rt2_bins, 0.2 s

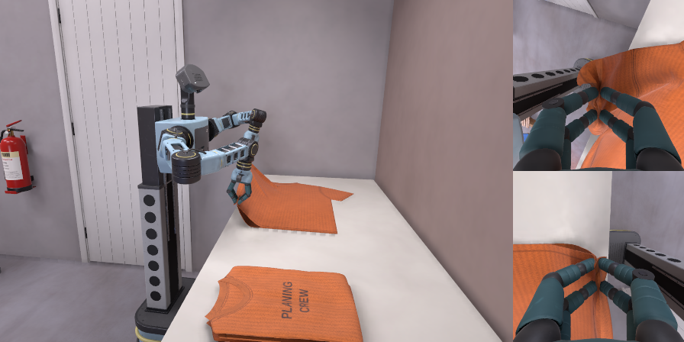R 329 -201 106, -17 -1 -99, -98 -4 17, 0, tips 18 -9 128, 19 7 128, -19 8 128, -19 -8 128. L 267 275 197, -30 -2 -95, 89 35 -29, 1, tips 19 10 128, 19 -8 128, -19 -8 129, -19 8 128. Base. Camera 602 -1429 544, -15 96 -24, 99 16 1

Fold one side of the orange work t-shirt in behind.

0 128 128 124 127 134 128 255 128 128 128 128 128 128 128 128 128 128 128 128 131 129 123 127 129 125 255 128 128 128 128 128 128 128 128 128 128 128 128 128 128 128
